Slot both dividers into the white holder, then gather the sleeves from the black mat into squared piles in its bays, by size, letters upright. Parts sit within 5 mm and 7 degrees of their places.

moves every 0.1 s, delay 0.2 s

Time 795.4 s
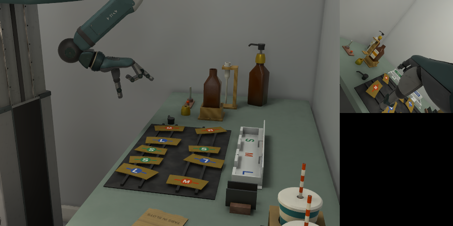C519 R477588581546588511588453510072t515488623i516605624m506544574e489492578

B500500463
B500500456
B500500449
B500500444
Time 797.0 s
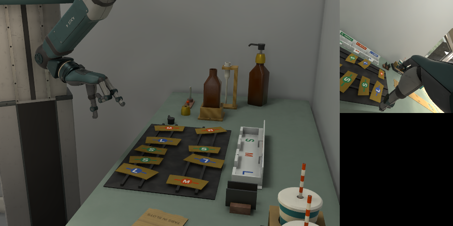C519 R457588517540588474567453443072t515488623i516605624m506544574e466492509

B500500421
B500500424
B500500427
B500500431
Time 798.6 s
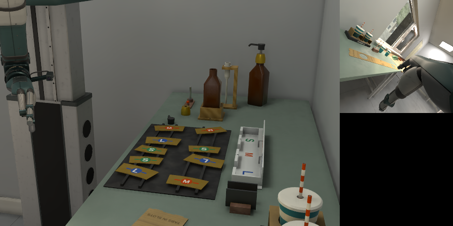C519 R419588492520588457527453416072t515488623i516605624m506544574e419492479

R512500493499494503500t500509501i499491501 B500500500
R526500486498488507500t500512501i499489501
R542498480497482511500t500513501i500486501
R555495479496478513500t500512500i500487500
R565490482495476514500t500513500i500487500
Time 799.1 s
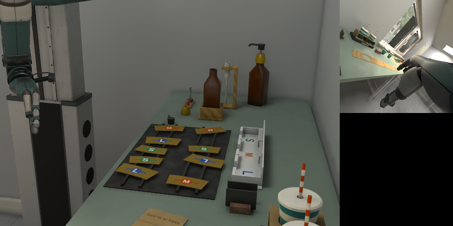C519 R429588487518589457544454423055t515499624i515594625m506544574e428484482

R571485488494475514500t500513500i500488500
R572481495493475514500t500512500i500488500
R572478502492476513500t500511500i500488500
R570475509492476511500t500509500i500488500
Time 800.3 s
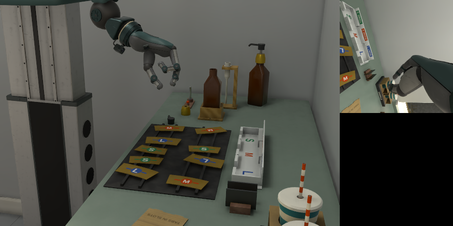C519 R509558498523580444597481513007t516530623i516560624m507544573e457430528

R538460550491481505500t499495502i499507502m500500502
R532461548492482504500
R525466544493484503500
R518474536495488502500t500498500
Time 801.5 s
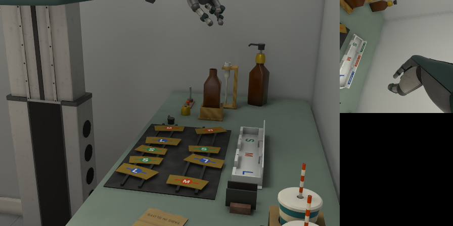C519 R534530532541571442582500558010t515529624i515565625m506544575e449412549

B516500509
B522500513
B528500517
B535501521
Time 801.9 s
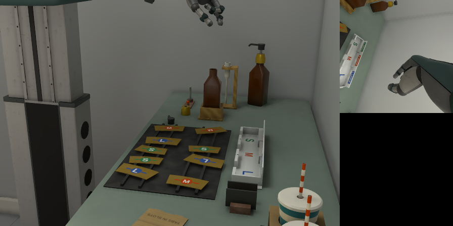C519 R534530529542571443580500559010t515529624i515565625m506544575e448413544

B540501524
B545501526
B550501529
R500500500 B555502532
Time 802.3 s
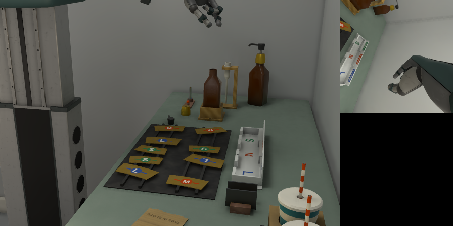C519 R532530521546571447575500566010t515529624i515565625m506544575e445413532

B559502534
B563502536
B566502538
R500500500 B569503540
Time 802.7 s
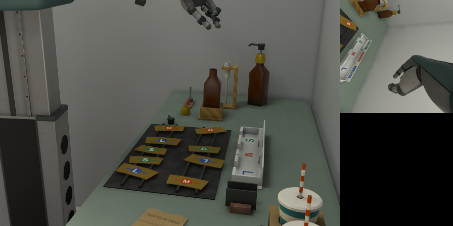C519 R531530512551571451569500572010t515529624i515565625m506544575e443413513

B571503541
R500500500 B571503540
B573503541
B574503542
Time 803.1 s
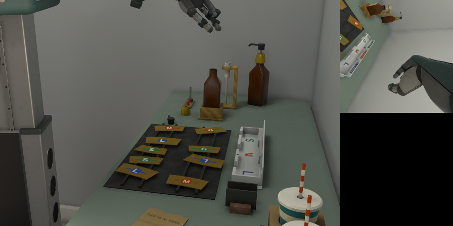C519 R530530500557571458559500580010t515529624i515565625m506544575e444413490

B573503542
B571503541
B571503541
B569503539
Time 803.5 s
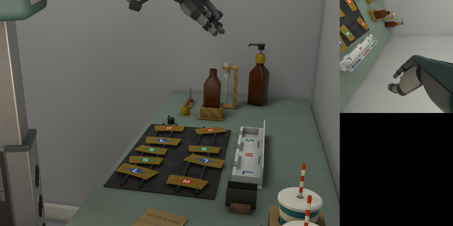C519 R532530486562571467547500588010t515529624i515565625m506544575e447413466

B566503537
B564503535
B560502533
B555502531
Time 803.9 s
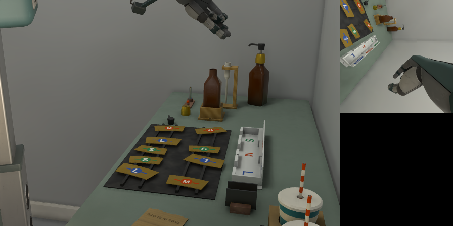C519 R534530476565571473538500593010t515529624i515565625m506544575e453413444

B551502529
B546502526
B541501522
B535501519
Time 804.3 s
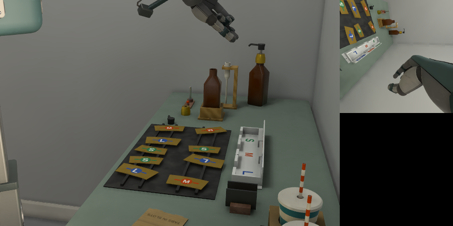C519 R538530466568571480528500596010t515529624i515565625m506544575e459413428

B529501517
R499500500 B523501513
B517501508
R500499500 B511501505
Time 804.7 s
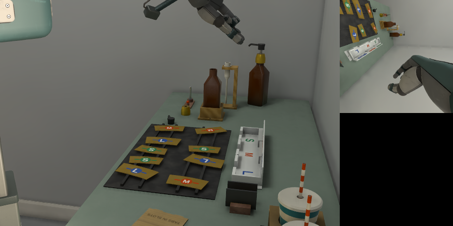C519 R540530462569571483524500597010t515529624i515565625m506544575e463413419

hold
hold
hold
hold
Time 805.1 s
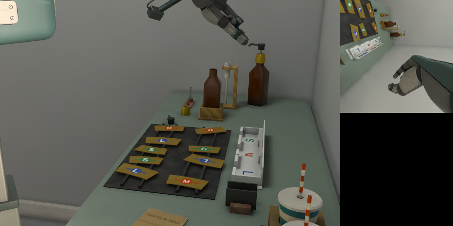C519 R540529460569571483524500597010t515529624i515565625m506544575e464412417

hold
hold
hold
hold
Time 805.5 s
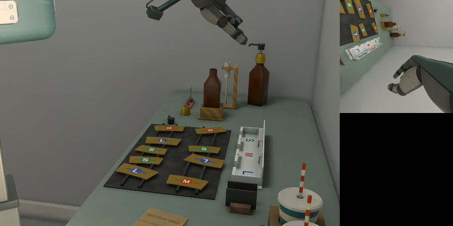C519 R540529461569571483523500597010t515529624i515565625m506544575e464412417

hold
hold
R500501500 B500500500
R500504500e500504500
R500508500e500508500
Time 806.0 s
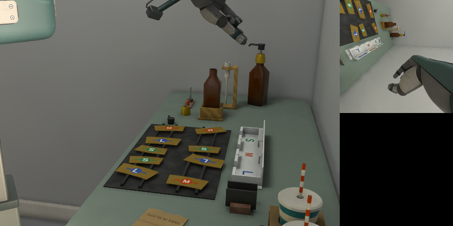C519 R540530461569571483523500597010t515529624i515565625m506544575e464413417

R500512500e499512500
R500516500e499516500
R499520500e500520500
R499523500e501522501
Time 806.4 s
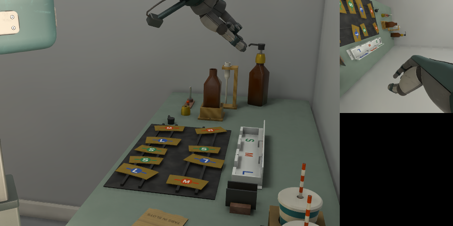C519 R540535461569571483523500597010t515529624i515565625m506544575e465418417

R500525499e503524502
R500523499e502522501
R500520500e500520500
R500519500e499520500
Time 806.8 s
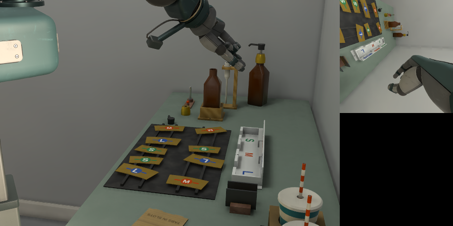C519 R540546461569571483523500597010t515529624i515565625m506544575e465428418

R500520500e500520500
R500521500e500521500
R500521500e500521500
R499520500e499520500
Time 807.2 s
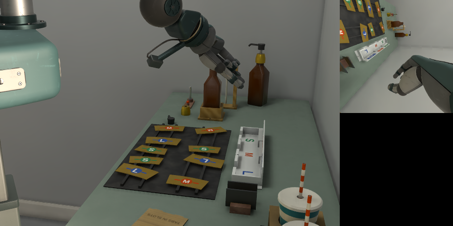C519 R540554461569571483523500597010t515529624i515565625m506544575e465437418

R499519500e499519499
R500520500e500521500
R500520500e500521500
R500521499e500521500
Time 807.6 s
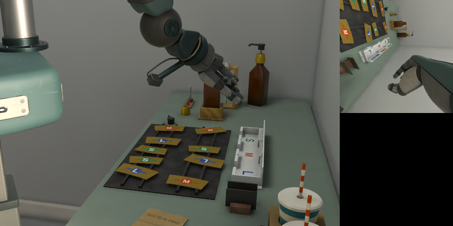C519 R540564461569571483523500597010t515529624i515565625m506544575e465446418

R500521499e500521500
R500522500e500521500
R500521500e500522500
R500521500e500521500
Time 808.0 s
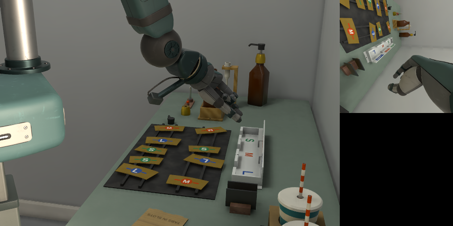C519 R540574461569571483523500597010t515529624i515565625m506544575e465455418

R499520500e500520500
R499520500e500520500
R500520500e500520500
R500519500e500520500
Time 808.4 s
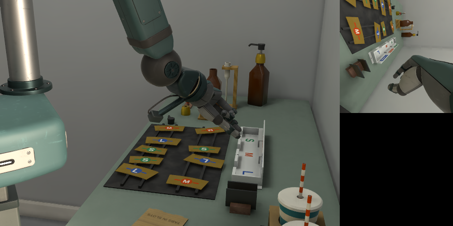C519 R540583461569571483523500597010t515529624i515565625m506544575e465464418

R500518500e499519499
R500520500e500520500
R500520499e500520500
R500520500e500520500
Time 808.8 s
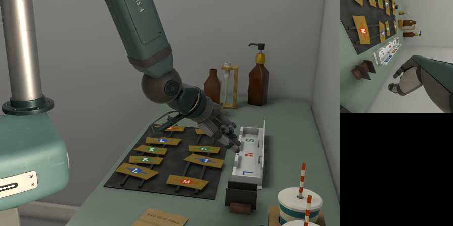C519 R540590461569571483523500597010t515529624i515565625m506544575e465473418

R500520500e499520500
R499518500e498519499
R500514500e496516498
R500510500e498511498
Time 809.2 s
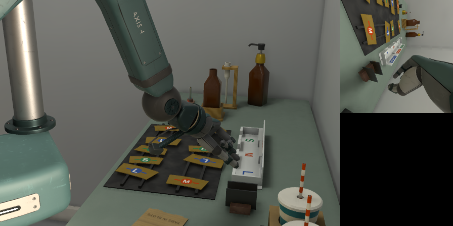C519 R540599461569571483523500597010t515529624i515565625m506544575e465481418

R500505499e499506499
hold
hold
hold
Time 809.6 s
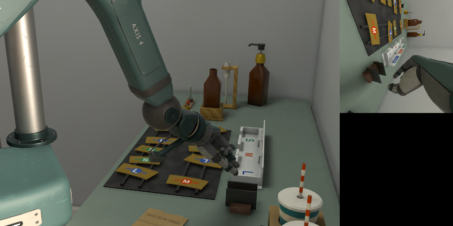C519 R540601461569571483523500597010t515529624i515565625m506544575e464484417

hold
R507509502500499498500
R514519504499499496500
R515530504499499496500
R511535503
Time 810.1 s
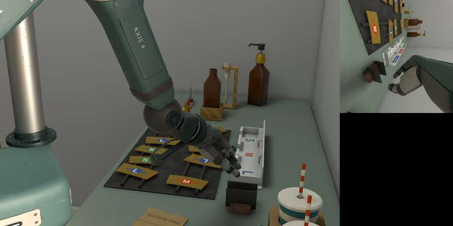C519 R544606462571568483522500597010t515529624i515565625m506544575e468488419

R505531502
R500523501500500499500
R499512501
R499504501
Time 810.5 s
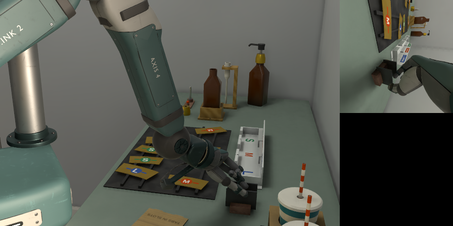C519 R546618462572567484522500598010t515529624i515565625m506544575e475499423

hold
R499500500500500500500
Rt500505500i500495500
hold
Rt500505500i500495500
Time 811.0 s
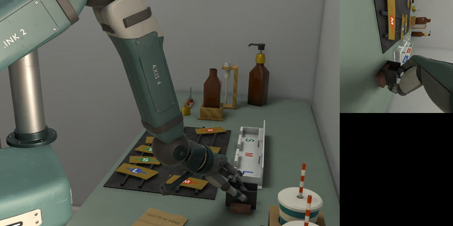C519 R546619463573567484522500598010t515529624i515565625m506544575e475500423

Rt500504500i500494500
Rt500504500i501495500
Rt500504500i501494500
Rt500504500i501494500
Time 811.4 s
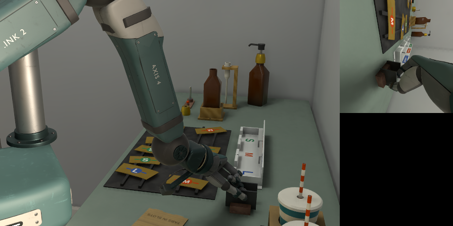C519 R546619463573567484522500598001t515535624i516558626m506544575e475500423

Rt500504500
Rt500501499i500497499
Rt501505498i501494498m500500498
R500499500t501508497i501491497m500500497
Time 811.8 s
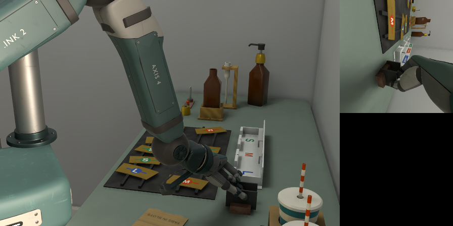C519 R546619463573567484522500598000t515538625i516554626m506544575e475500423

R501491500i501492497m500500497
R502482499m500500497
R505473498500501500500m500500497
R509468498m500500497
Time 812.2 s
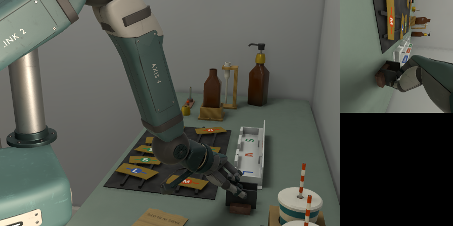C519 R547615463573567484522500598000t515538624i516552626m506544571e474497422

R512472497500502500500t501508497m500500497
R511480497
R507490498t501508498m500500497
R503496499
